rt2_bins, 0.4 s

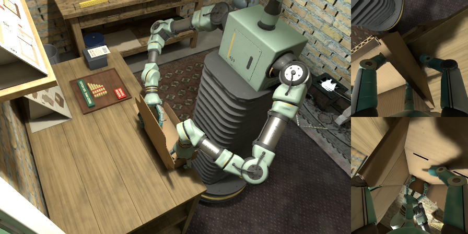R 457 -90 855, 33 77 -54, -93 37 -3, 91, tips 0 -54 147, 46 27 146, -46 27 147. L 427 129 827, 0 0 -100, 3 100 0, 60, tips 0 33 147, 35 -21 147, -34 -21 146. Base. Camera 791 547 1860, -36 -49 -79, -86 51 7

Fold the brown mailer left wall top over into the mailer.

0 128 128 128 128 128 128 59 128 128 128 128 128 128 128 128 128 128 128 128 128 128 128 186 128 123 128 126 129 128 130 130 128 128 128 128
